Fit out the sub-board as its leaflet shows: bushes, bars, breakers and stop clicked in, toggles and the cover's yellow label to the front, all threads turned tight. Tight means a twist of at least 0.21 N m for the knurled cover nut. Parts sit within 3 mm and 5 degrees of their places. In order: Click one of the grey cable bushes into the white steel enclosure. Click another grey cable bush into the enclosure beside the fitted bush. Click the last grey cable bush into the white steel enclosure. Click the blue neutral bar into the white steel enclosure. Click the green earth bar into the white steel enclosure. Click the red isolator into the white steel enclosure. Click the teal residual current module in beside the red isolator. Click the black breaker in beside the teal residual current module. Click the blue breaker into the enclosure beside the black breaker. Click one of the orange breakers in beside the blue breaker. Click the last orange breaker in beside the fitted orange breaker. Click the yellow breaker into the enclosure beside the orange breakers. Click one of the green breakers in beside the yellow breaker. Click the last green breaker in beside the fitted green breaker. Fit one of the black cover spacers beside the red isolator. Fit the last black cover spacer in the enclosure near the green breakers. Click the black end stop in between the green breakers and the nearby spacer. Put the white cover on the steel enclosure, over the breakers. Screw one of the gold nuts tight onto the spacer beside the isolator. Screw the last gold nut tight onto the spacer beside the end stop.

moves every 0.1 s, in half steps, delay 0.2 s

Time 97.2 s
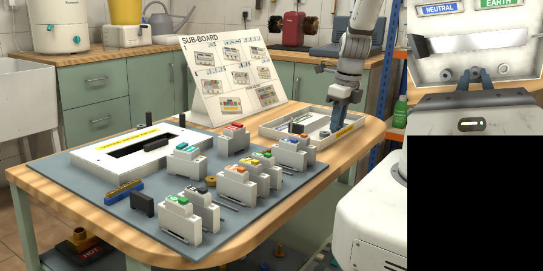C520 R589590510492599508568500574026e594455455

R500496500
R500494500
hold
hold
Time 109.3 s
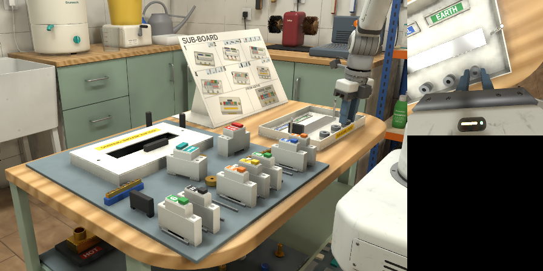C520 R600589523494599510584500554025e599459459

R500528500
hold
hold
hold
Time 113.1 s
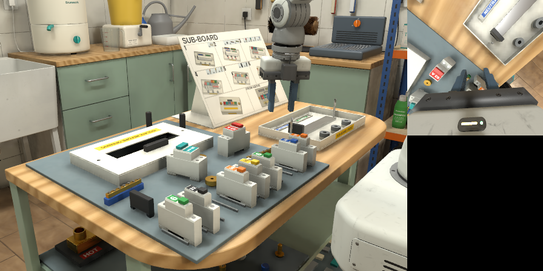C520 R540568478497600506600502506039e573439423

R406500433496524503500
R408500434497522501500
R405500434497522501500
R405500434497522501500
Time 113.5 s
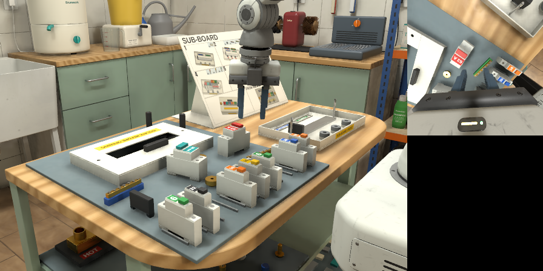C520 R521568463498600505599503489039e565439418

R408500434497522501500
R406500433497522501500
R406500433497522501500
R405502434497522501500
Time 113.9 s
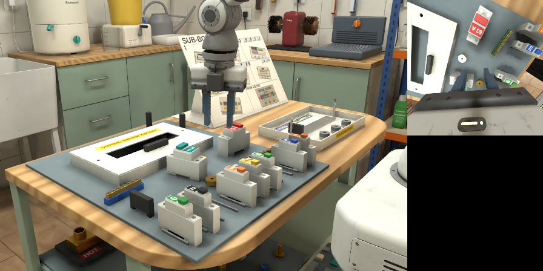C520 R499568447499600504596502471039e553442412

R408502434497522501500
R408500434497522501500
R406500433497522501500
R410506435497522501500
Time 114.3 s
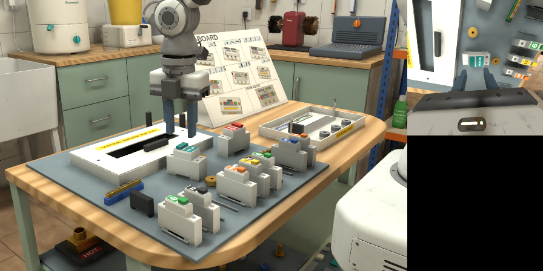C520 R479568432500600502589501455039e541447407

R415514437497520501500
R431530450497516501500
R454550468497512501500
R477556484
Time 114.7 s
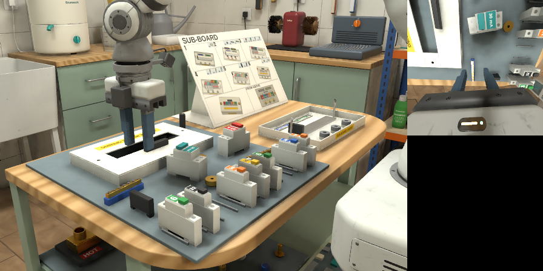C520 R462569420500600501582500443039e532453404

R490544493
R498526499
R502512501
hold
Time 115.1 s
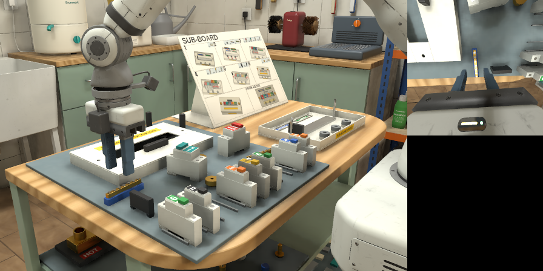C520 R456580415500600500579500439039e523461403

hold
hold
hold
R502508501502502501483
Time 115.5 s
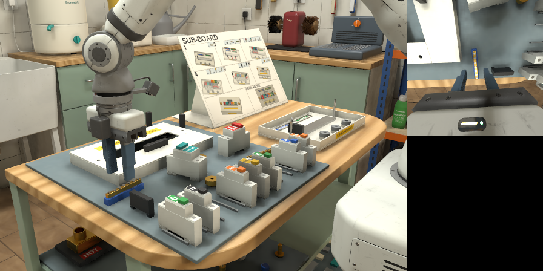C520 R456581415500600500579500439039e523461403

R504516502
R506526501500500500500
R505530503
R504528502
R502520501
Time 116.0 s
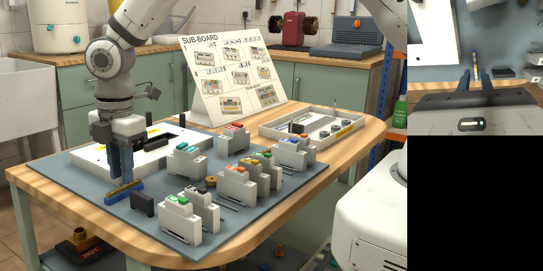C520 R457584415500600500579500438022e522462403

R501510498
hold
hold
hold
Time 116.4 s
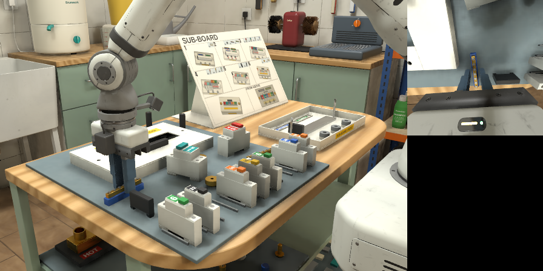C520 R457589415500600500579500438022e520464404

R500500500500500500478
hold
hold
hold
hold
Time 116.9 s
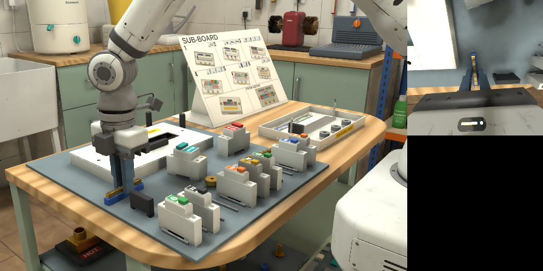C520 R457589415500600500579500438012e520464404

hold
R500492500
R500480500
R500458500
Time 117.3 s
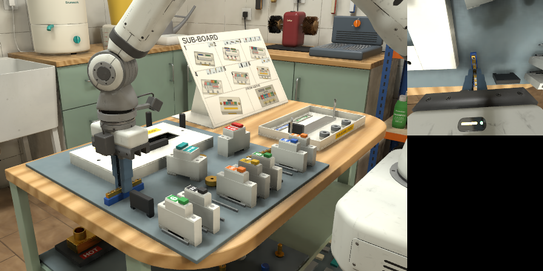C520 R457589415500600500579500438007e520464404

R502432501
R506416505
R512412515
R530426533
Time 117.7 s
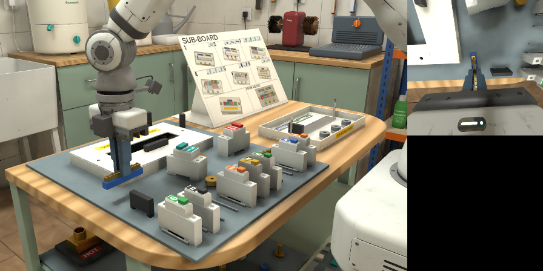C520 R457575416500600500579500438007e527457403

R552452557
R570478575501502498500
R575492582
R578498582500502500500
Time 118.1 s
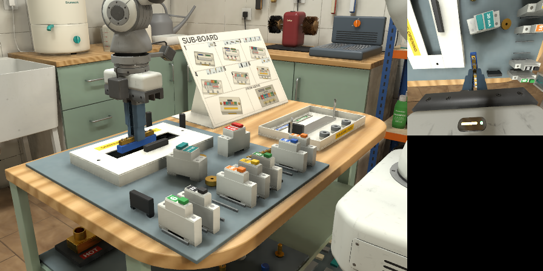C520 R465565425499600500579500438007e535451405

R578500582500502500500
R577500583
R575500582501502498500
R575498582
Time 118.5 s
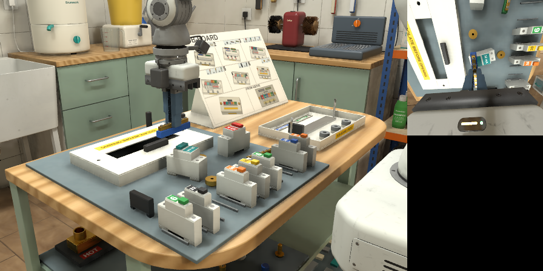C520 R482564443500600500578500437007e544446412

R578498582
R578500582500502500500
R577500583
R577500583
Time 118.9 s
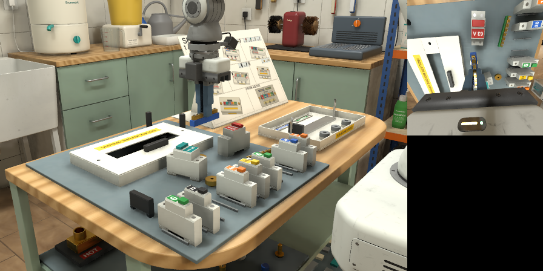C520 R500564463499600500577500436007e554444421

R577500583501502498500
R577498583
R577498583
R575500582
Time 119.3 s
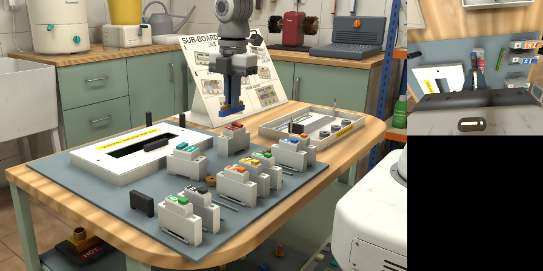C520 R516564481500600500576500435007e561444428

R576500581501502498500
R577500583
R577500583502502501500
R576500581502502501500
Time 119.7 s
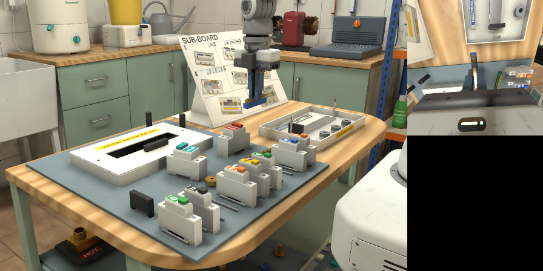C520 R530564496500600500575500434007e566446435

R576502581
R568512574501502498500
R556534562
R537552541
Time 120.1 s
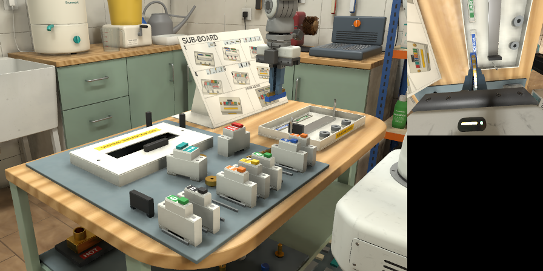C520 R548565516500600500574500433007e573451447

R519562521
R506556505
R502544501
R500526500
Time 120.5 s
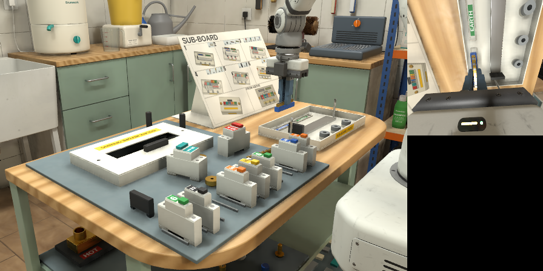C520 R553576522500600500574500433007e574457454

hold
hold
R501500498
hold
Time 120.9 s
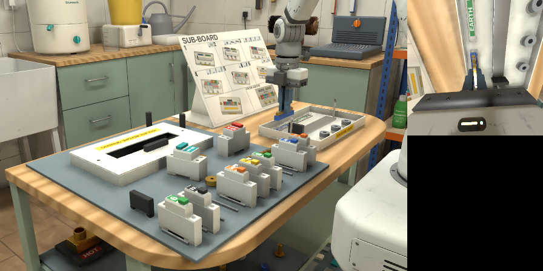C520 R553581522500600500574500433007e573460457

hold
R500498500
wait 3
R498508499
R497518496
R497526496
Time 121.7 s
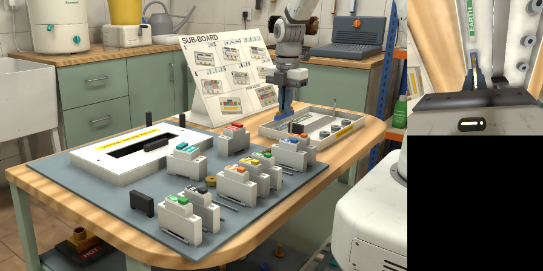C520 R554581522500600501574500433007e573460457

R498528499
R500526500
R500520500
R500516500
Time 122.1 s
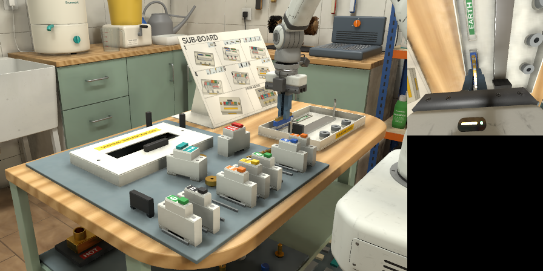C520 R553587521500600500574500433007e572463460

R500520500
R500522500
R500528500
hold
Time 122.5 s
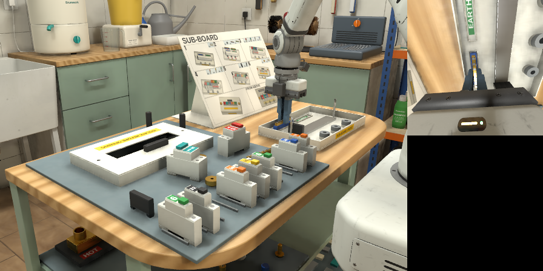C520 R553588522500600501574500433007e572464461

hold
R498518499
R498510499
R498502499
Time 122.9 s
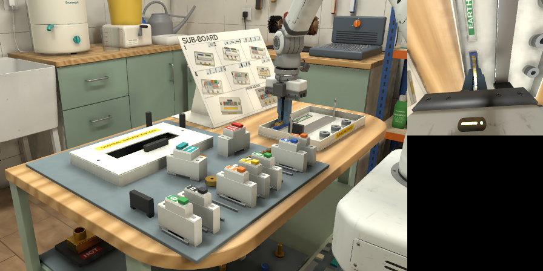C520 R553589522500600501574501433007e572464461

R498494499
hold
hold
R498494499500500500515
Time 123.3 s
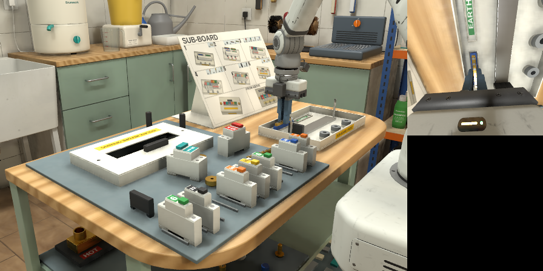C520 R553589522500600501574500433007e572463460

hold
hold
hold
hold
hold
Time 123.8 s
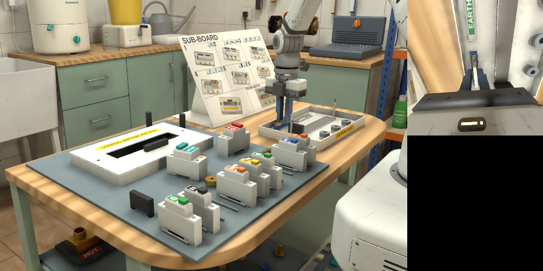C520 R553588521500600501574500433022e572463460

R500496500
R500486500
R500472500
R501448498
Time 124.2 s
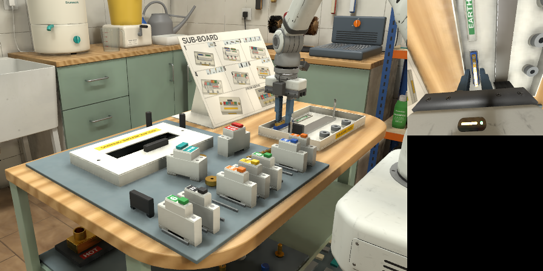C520 R553587522500600501574500433022e572462459

R499428493498496499500
R489424472496482498500
R477434448495466497500
R466458425491452496500
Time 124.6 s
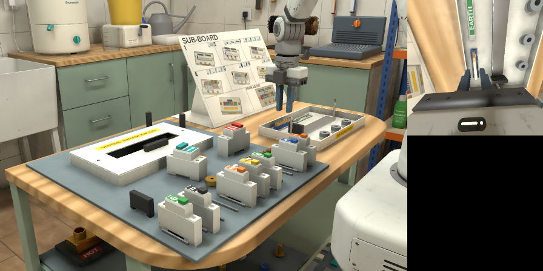C520 R553575520500600500576500435022e574455452

R462482407489440495500
R459496399487434495500
R457498398484434496500
R457500398483434498500
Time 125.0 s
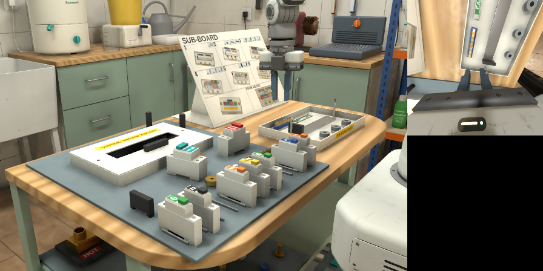C520 R546568503505600495595494469022e570448441

R457500398482434500500
R456498397481436502500
R456500400481436502500
R460512406482440504500
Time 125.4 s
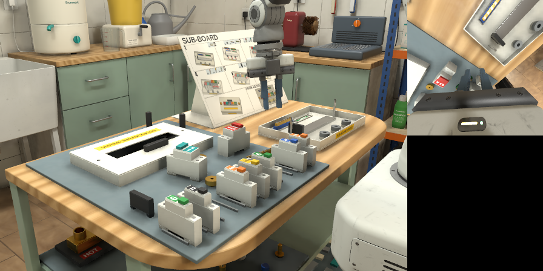C520 R537568481511599487598492518022e565445432

R465524418484448505500
R476542441487464503500
R486556466493480501500
R493552487497492501500
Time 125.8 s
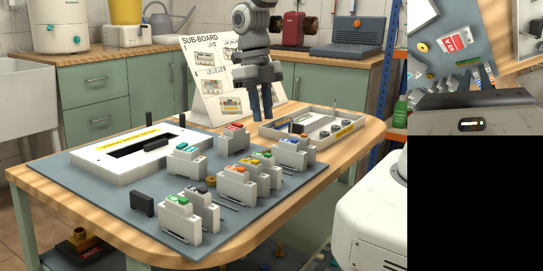C520 R529571462515597481582498557022e559445428

R499536497
R501516498499500502500
R500504500
hold
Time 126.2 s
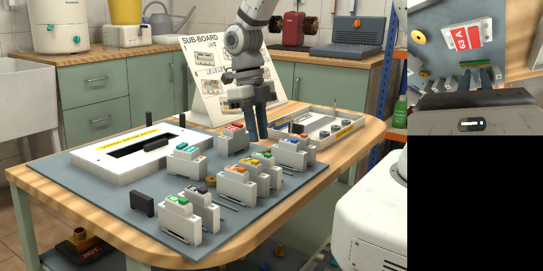C520 R528580459516597480578499562022e555449431

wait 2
R500500500500500500540
R500500500500500500540
R500500500500500500540
R500500500500500500540
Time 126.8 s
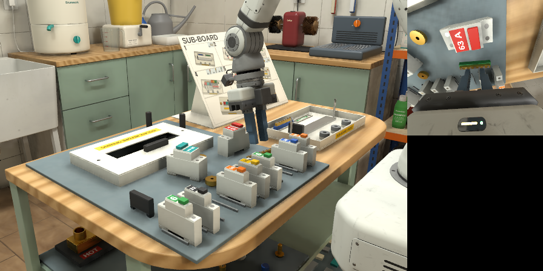C520 R527581459516597480578500562022e555449432

R501500498500500500540
R501500498500500500540
R500498500500500500540
R500498500500500500539
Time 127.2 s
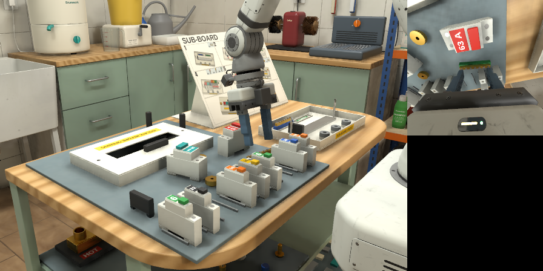C520 R528581459516597480578500562063e555449432

R500500500
hold
hold
hold
